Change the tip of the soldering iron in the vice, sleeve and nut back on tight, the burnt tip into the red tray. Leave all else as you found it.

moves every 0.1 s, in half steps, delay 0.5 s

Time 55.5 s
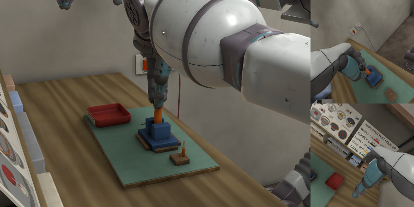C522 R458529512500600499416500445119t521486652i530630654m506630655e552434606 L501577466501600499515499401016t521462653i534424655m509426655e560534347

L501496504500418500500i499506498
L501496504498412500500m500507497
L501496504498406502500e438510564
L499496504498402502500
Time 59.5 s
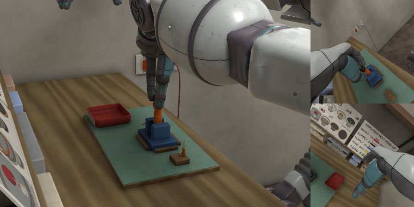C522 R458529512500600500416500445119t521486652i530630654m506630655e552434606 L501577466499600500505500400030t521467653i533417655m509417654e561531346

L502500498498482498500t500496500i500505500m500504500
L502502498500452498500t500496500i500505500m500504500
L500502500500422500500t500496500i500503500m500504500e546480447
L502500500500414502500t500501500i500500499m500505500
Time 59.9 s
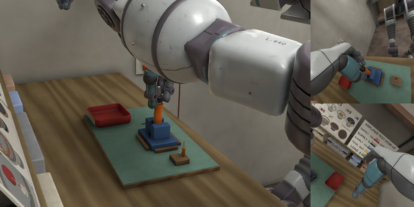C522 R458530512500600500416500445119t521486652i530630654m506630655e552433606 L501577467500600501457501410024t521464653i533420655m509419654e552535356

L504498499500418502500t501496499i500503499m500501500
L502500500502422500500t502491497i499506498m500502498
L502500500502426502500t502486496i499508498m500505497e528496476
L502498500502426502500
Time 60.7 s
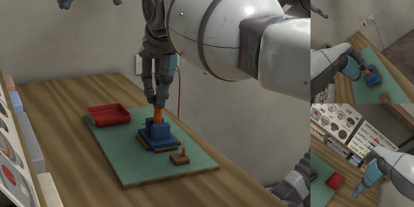C522 R458529512500600499416500445119t521486652i530630654m506630655e552434606 L501577466501600499540499408013t521459653i534426655m509425654e563527344

L500496502498408500500e442508555
L500496502498404500500
L500496502498406500500e428508583
L500496502496436501500
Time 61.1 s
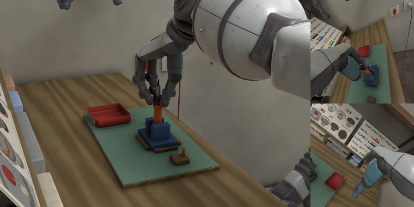C522 R458529512500600500416500445119t521486652i530630654m506630655e552434606 L501577466501600500583500444013t520458653i534426655m509425654e564528343

hold
hold
L500498498498500500500t502492498i498505499m500503499
hold
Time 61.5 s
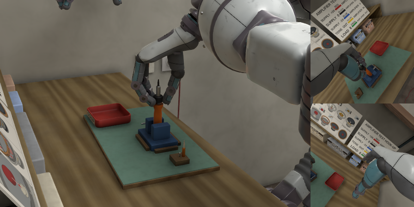C522 R458529512500600500416500445119t521486652i530630654m506630655e552434606 L501577466501600502600499507013t521458653i534426655m509425654e554532353

L500502500500498500500e498490502
L500506500500496500500t501494498i499505498m500502499e497482503
L500506500500494500500t500498499i500502499m500501499e493474506
L500504500500492500500t499500500i500499500m500499500e491472506
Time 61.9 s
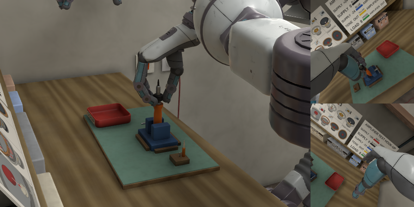C522 R458529512500600500416500445119t521486652i530630654m506630655e552434606 L501577467500600500596500527013t521459653i534426655m509425654e547533360

L500500500500492500500t500501500e491470506
L500500500i500499500m500499500e495472503
L500494500500498498500i500499500m500499500e495476505
L500486500t500502500i500497500m500497500
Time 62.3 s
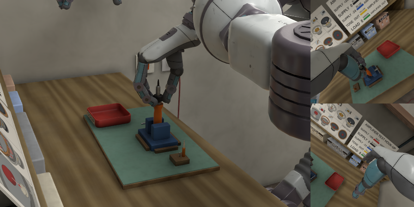C522 R458529512500600500416500445119t521486652i530630654m506630655e552433606 L501577467500600500596500529014t522459653i534425655m509425654e547531361

L498472502t500506500i500491500m500492500
L498462502t500508500i500489499m500490500e497456503
L498458502i500494499m500494500e497428503
L500458502i500499500e498438502
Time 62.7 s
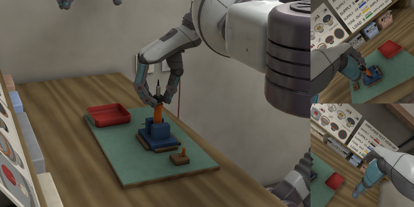C522 R458529512500600500416500445119t521486652i530630654m506630655e552434606 L501577467500600500594500533016t521461653i534424655m509424654e545524362

L500466502e499466504
L500476502
hold
L500498500
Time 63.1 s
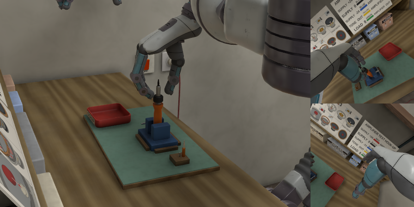C522 R458529512500600500416500445119t521486652i530630654m506630655e552434606 L501571467500600500594500533032t521467653i534414654m509415654e544519362

hold
hold
Lt500501500i500498500m500501500
Lt500509502i498488502m499511494
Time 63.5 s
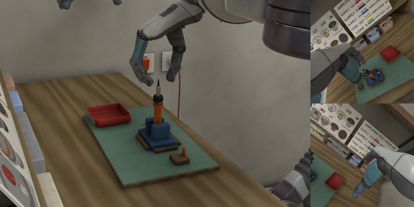C522 R458529512500600500416500445119t521486652i530630654m506630655e552433606 L501564467500600500594500533034t521469653i534415655m509414654e544510362

Lt500525503i496473503m498525475
Lt500537500i492466500m499527456
Lt501531498i494470496m500516455
Lt501521496i493483495m501506471
Li495493497m501502488
Lm501501493
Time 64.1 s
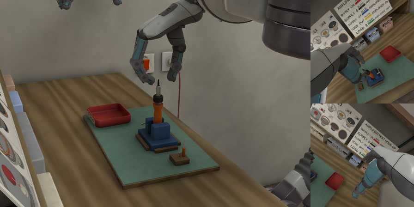C522 R458529512500600500416500445119t521486652i530630654m506630655e552433606 L501564467500600500594500533040t521474654i533406657m509422650e544510362

Lm500500495
L500500498500506502500t499498501i499502501
L500502498498516502500t499494501i499504500
L499506496498526502500t500491501i500508500
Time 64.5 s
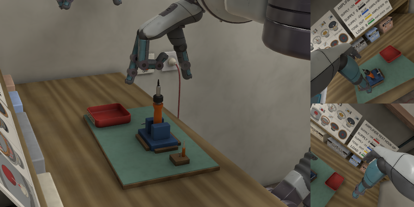C522 R458529512500600500416500445119t521486652i530630654m506630655e552433606 L501564467500600500594500533082t522511653i524372654m508445599e544510362

L499506494500530502500t500489501i500509500
L499506496500530502500t500489501i500509500
L499506496500530502500i500510500e527504466
L500506498502530502500t500496498i500510500
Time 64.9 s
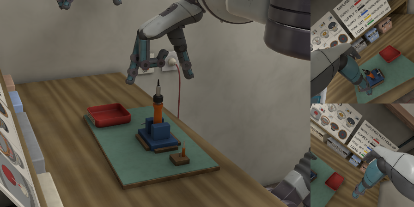C522 R458529512500600500416500445119t521486652i530630654m506630655e552433606 L501564467500600500595500530082t521513652i521376654m508446594e545510362

L500506498503530503500t500494499i500511500
L500506500503530503500t500492500i500511500
L500506498500530502500t500490500i500511500e527506472
L500506498500530502500t500489500i501510500
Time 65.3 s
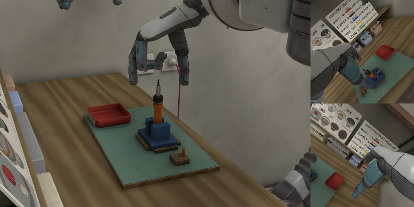C522 R458529512500600500416500445119t521486652i530630654m506630655e552434606 L501565466498600499599502512064t521500655i521386655m508446593e549511356

L500508500502530502500t500489500i501510500
L500508500502530502500t500490500i501511500
L500506500502530502500t500490500i500505500e522504481
L500506500502530502500t500490500i500505500
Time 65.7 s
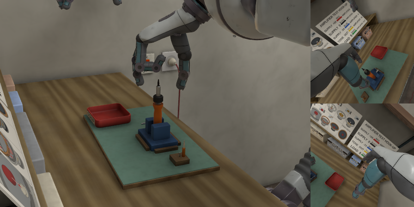C522 R458529512500600499416499445119t521486652i530630654m506630655e552434606 L501567466496600500599504486047t521491653i521402655m508446593e555513350

L500508498502530502500t500490500i500503500
L502508498502530502500t500500499m500500499
L500506498502530502500t500496499i501508499m500500497
L500506500502530502500t500498500i500501500m501500500e516496486
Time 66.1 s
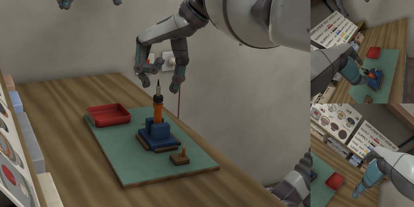C522 R458529512500600500416500445119t521486652i530630654m506630655e552433606 L501568466495600501593505464027t521478653i523415655m508446593e560514345

L500506500502530502500m500500501
L500506500502530502500t500501500i500498500
L500504498502530502500t500496499i500504499m500500499
L500502500502530502500t500499500i500499500m500500501
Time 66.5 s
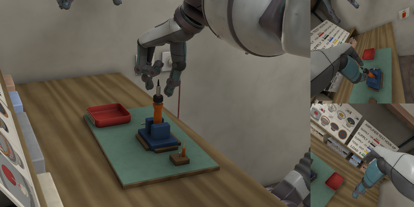C522 R458529512500600500416500445119t521486652i530630654m506630655e552433606 L501570466494600503584506446017t521469653i523418655m508446593e564515341

L498500500502530502500t500499500i500499500m500500501
L498500500502524500500t500495499i500504499m500500498e500498500
L500500500502512500500t501490498i502510498m500501496
Lt501489498i502511498m500501496
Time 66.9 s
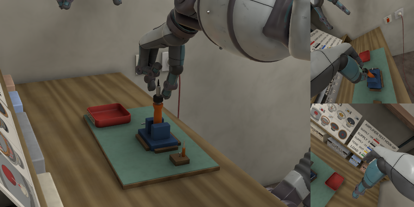C522 R458529512500600500416500445119t521486652i530630654m506630655e552434606 L501571466494600506567508427015t521468653i523420654m508446593e567515339

Lt500504501i499494501m500500502
Lt499508502i498489502
Lt499508502i498490502
Li499497501
